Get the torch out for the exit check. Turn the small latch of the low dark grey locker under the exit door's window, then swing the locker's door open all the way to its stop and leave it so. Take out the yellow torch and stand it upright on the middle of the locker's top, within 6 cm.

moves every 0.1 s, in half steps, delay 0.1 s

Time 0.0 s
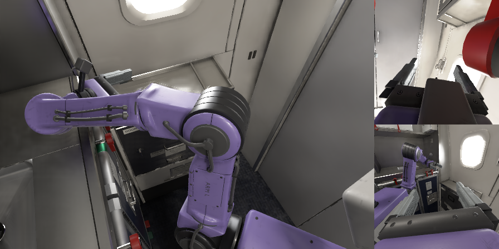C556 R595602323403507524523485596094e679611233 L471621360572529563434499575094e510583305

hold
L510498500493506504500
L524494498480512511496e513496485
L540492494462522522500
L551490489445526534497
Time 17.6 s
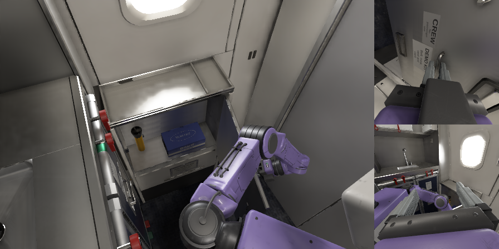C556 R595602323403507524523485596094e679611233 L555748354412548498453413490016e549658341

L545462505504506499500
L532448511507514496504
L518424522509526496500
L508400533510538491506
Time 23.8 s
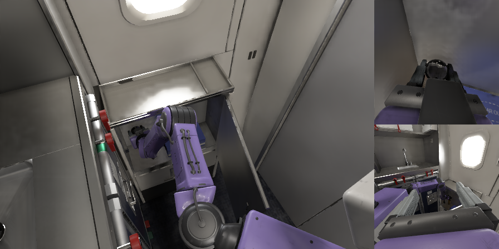C556 R595602323403507524523485596094e679611233 L439757415460554574588500548050e493652354

L500502500498500500490
L500496498498500500490
L501490496
L504484491
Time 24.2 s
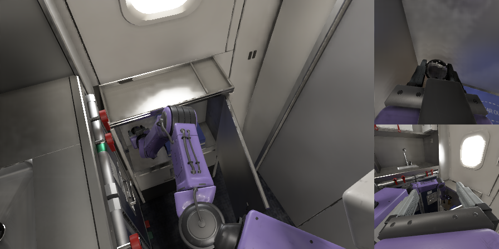C556 R595602323403507524523485596094e679611233 L439757414460555573588500548050e493652354

L508478490
hold
L504488493
hold
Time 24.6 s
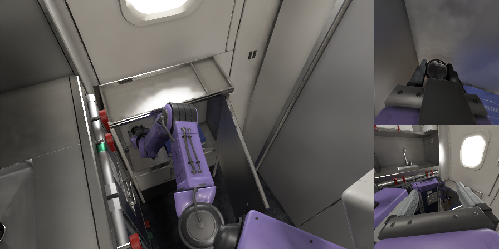C556 R595602323403507524523485596094e679611233 L439754413459555573588500548050e493649354

L500498498
hold
hold
L505498486
L513494470
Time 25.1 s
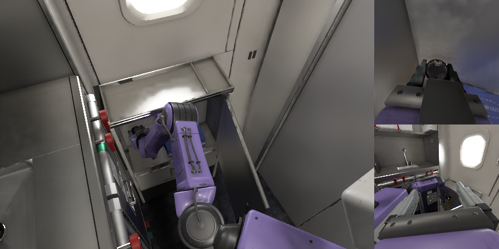C556 R595602323403507524523485596094e679611233 L439754413459555573588500548050e494649354

L523490443
L532486420
L538484402
L543484392
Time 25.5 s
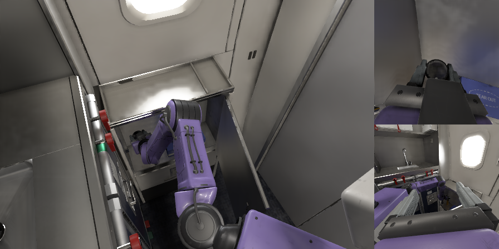C556 R595602323403507524523485596094e679611233 L443753404460555573588500548050e496646354

L547484390
L552484386
L556474385502498500500
L558462387502494500500
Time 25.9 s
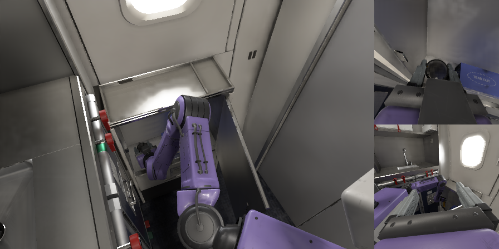C556 R595602323403507524523485596094e679611233 L450751387460555573588500548050e502643354

L557436406500484500500
L551406432500472500500
L542378463500462502500
L535362483500456502500
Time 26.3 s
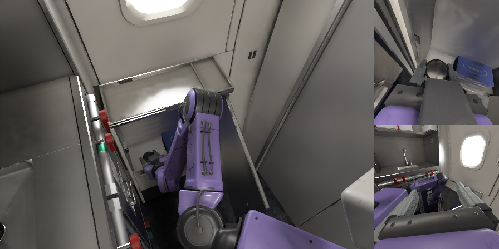C556 R595602323403507524523485596094e679611233 L459740372453555569583500556050e509635353

L532354496502454501500
L529352501502454500500
L530352503502452500500
L530352503502452500500
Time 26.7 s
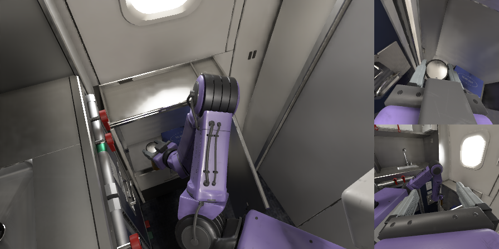C556 R595602323403507524523485596094e679611233 L464718371437554556567501574050e514609340

L532352504502452500500
L534352506501452498500
L535352508501454498500e509436376
L536354512501454498500
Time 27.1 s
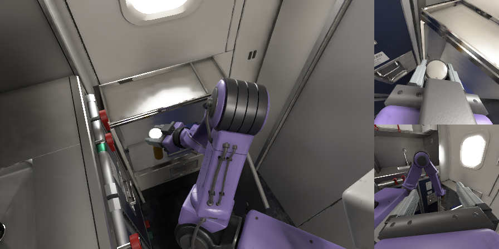C556 R595602323403507524523485596094e679611233 L467698371426553540548501588050e521591319

L536354514501454498500
L537356518501454498500
L538356519500454498500
L538356521500454498500
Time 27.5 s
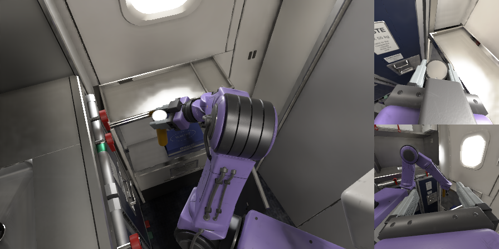C556 R595602323403507524523485596094e679611233 L473672373418554518522500598050e520584304

L537358526500456500500
L537362534502460500500e538512511
L528382555502472500500e535518533
L518408582502486500500
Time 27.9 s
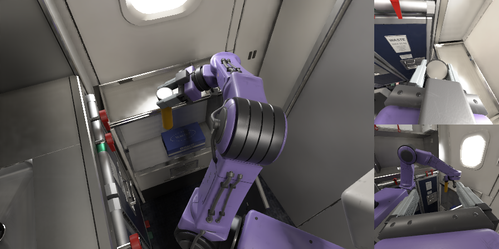C556 R595602323403507524523485596094e679611233 L479650377416554498498500600050e522584302

L505442602500502500500
L493472613500516500500
L488492610500522502500
L486502600500522502500
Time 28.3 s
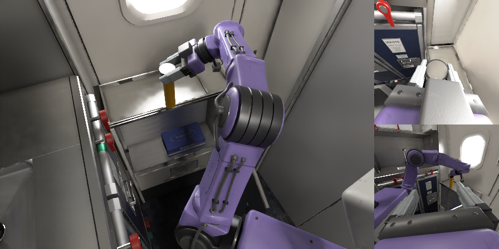C556 R595602323403507524523485596094e679611233 L480641390416555497496500600050e524588311

L488506585502518501500
L490508575500514500500
L491510564
L491512556500506500500
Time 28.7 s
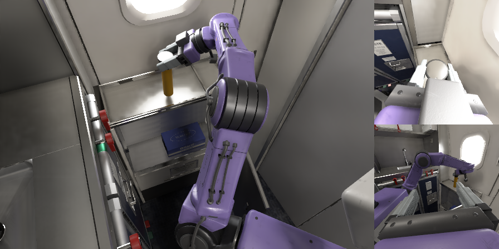C556 R595602323403507524523485596094e679611233 L478642406416554506507500600050e521592321

L493514547
L495516538
L496520526e504522524
L498524515
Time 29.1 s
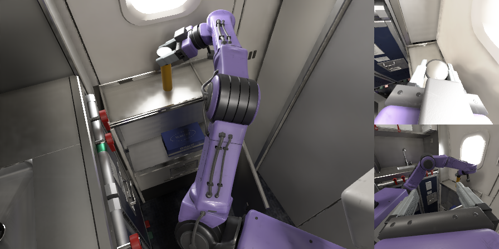C556 R595602323403507524523485596094e679611233 L477644414416554507508500600050e520596327

L499524506
L500522502
L500514500
L500508500
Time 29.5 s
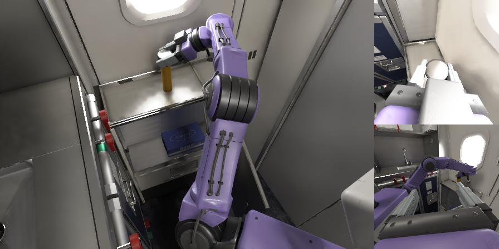C556 R595602323403507524523485596094e679611233 L477648415416554507509500600050e521599329

hold
hold
L500500502500500500500
hold
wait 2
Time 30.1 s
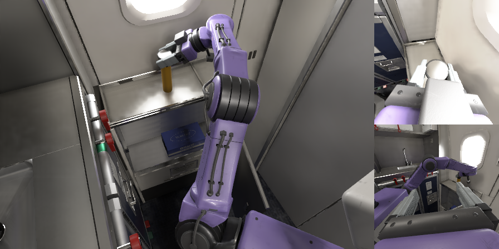C556 R595602323403507524523485596094e679611233 L477648415416554507509500600050e521599330

hold
L500498500500500500500
hold
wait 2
L500500498500500500526
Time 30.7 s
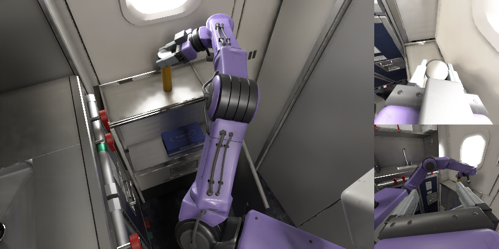C556 R595602323403507524523485596094e679611233 L477648415416554507509500600050e521599330

hold
hold
hold
L504498501
